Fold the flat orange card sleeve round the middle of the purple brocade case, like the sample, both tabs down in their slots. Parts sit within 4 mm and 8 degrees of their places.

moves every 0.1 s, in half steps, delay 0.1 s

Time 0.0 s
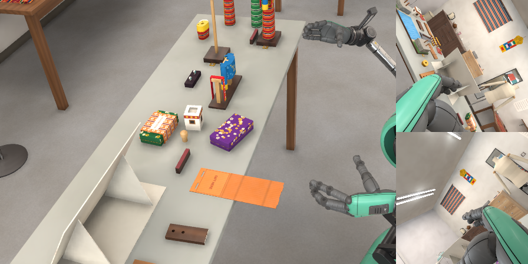C540 R582709607452483414421466551096t515488623i521606624m504606625r487607622l472604602e679780601 L555700442455493589589484544096t515512623i521394624m504394625r487393622l472396602e615780437

hold
Rt500499499i500502499
Rt500492497i500509496m500505498r500503499
Rt498485492i500513493m500514492r500510495l499505497
Rt499480487i500521486m500519487r500514491l499511492
Rt499483487i500519485m500518486r500520485l498518484
Rt499490490r500514488l499514487
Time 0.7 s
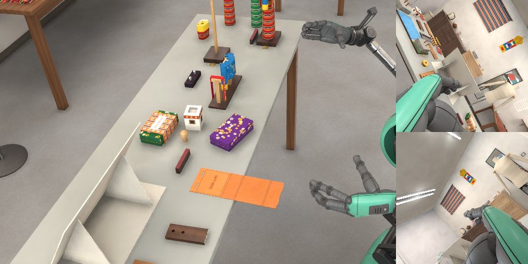C540 R582709607452483414421466551096t514474616i521617619m504618618r487615617l471609599e679780601 L555700442455493589589484544096t515512623i521394624m504394625r487393622l472396602e615780437

Rt501496495m500506495r500510492
Rl499505494
Rm500501499
B503502504
B510507514
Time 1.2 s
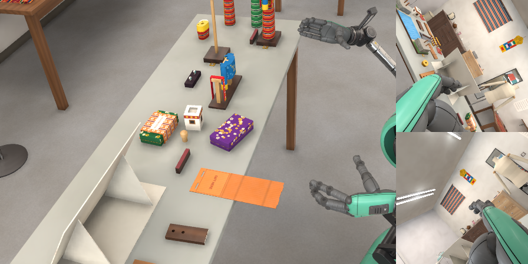C540 R582709607452483414421466551096t515464607i521630607m504630609r487631605l469625584e679780601 L555700442455493589589484544096t515512623i521394624m504394625r487393622l472396602e615780437

B519514527
B527520538
B533524546
B536526550
B535526550
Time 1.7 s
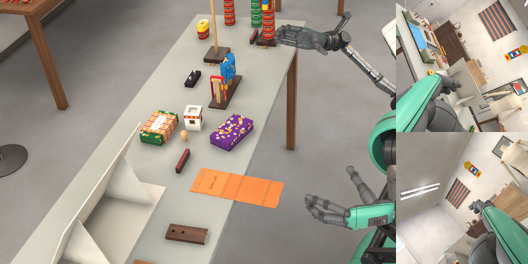C540 R557709598462483409416467542096t515464607i521630607m504630608r487631605l469625583e655780602 L549700431445493583583484553096t515512623i521394624m504394625r487393622l472396602e609780433

B531524545
B525519536
B518512525
B509505512
hold
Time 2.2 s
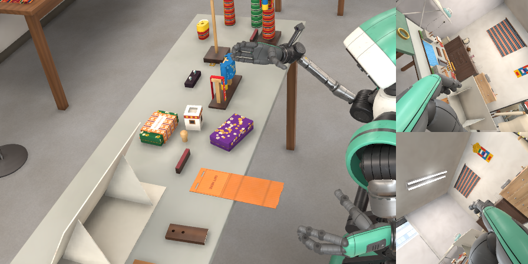C540 R524710580476483404410467529096t515464607i521630607m504630608r487631605l469625583e621780600 L541701414433493574574484565096t515512623i521394624m504394625r487393622l472396602e601780425

hold
R504498500
hold
hold
hold
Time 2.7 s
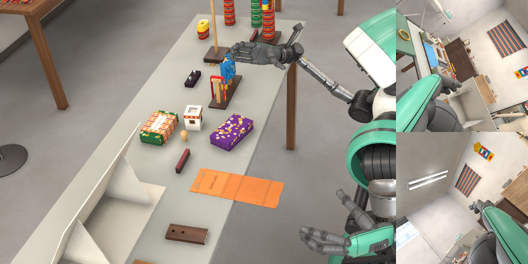C540 R525709580476483404410466528096t515464607i521630607m504630608r487631605l469625583e620780600 L542701415433493574574484565096t515512623i521394624m504394625r487393622l472396602e601780425

hold
hold
hold
hold
R500498500
R500492500494498499500
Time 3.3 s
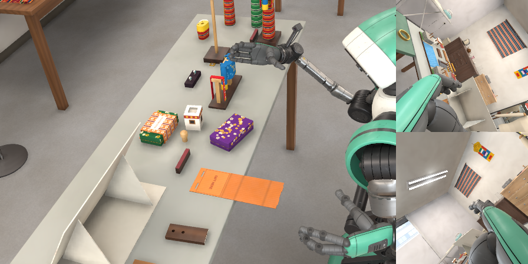C540 R524709580476483404410467528096t515464607i521630607m504630608r487631605l469625583e620780600 L542701415433493574574484565096t515512623i521394624m504394625r487393622l472396602e601780425

R500482498488496497500
R500472498482492496500e495494507
R502462498475488494500e493490513
R502454498469486493500e491490511
R500446498461482489500e487490509
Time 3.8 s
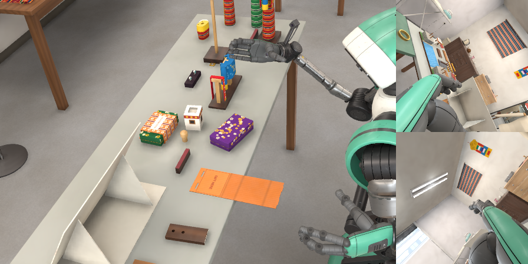C540 R525702580482468407407475527096t515464607i521630607m504630608r487631605l469625583e619779601 L542700415433493574574484565096t515512623i521394624m504394625r487393622l472396602e601780425

R500438500455476488500e485488511
R498436504448472485500e483486514
R497434508444468481500e483482516
R495434510440464479500e481480518
R489436513436460476500e481478518
